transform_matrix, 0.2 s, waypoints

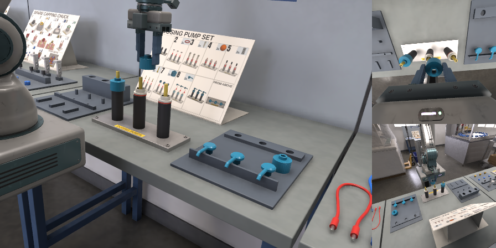R 420 -71 204, 0 -1 -100, -2 -100 1, 42. Base. Camera -199 -610 339, 78 51 -36, 57 -82 8
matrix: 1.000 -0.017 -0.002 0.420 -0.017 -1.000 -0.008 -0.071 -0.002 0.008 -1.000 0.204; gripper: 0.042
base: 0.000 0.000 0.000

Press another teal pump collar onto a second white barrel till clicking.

matrix: 1.000 -0.016 -0.005 0.415 -0.016 -1.000 -0.003 -0.053 -0.005 0.003 -1.000 0.192; gripper: 0.030
